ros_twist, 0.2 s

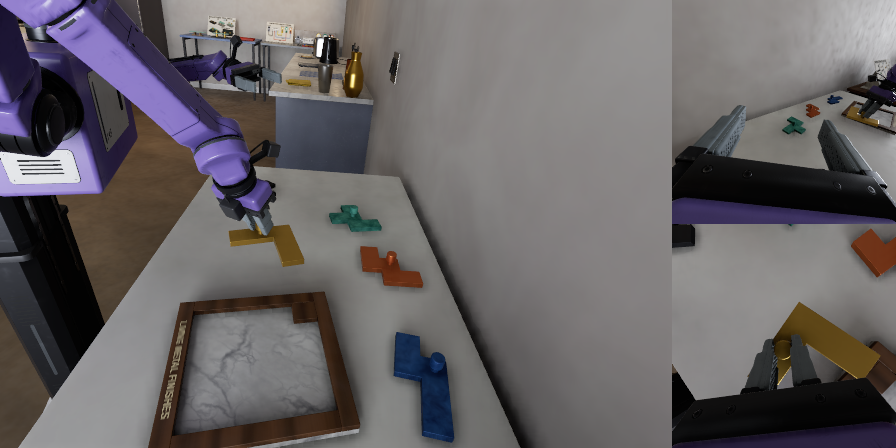R 415 -246 109, 30 35 -89, 75 -66 0, 21. L 474 268 288, 63 -78 -7, -78 -61 -15, 94. Base. Camera 374 -857 482, 27 82 -51, 96 -26 9

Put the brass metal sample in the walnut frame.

right_twist: {linear: {x: 0.068, y: -0.164, z: 0.004}, angular: {x: 0.03, y: 0.00, z: -0.96}}
right_gripper: {position: 0.000}
left_twist: {linear: {x: 0.000, y: 0.000, z: 0.000}, angular: {x: 0.00, y: 0.00, z: 0.00}}
left_gripper: {position: 0.094}
cmd_vel: {linear: {x: 0.000, y: 0.000}, angular: {z: 0.00}}
